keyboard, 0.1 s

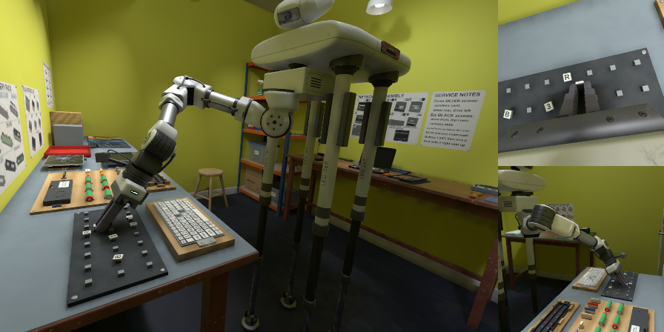R -323 269 488, -47 82 -34, -58 0 81, 13. Base. Camera 284, 2 21 98, 100 -8 0

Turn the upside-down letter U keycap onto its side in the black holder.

> z15
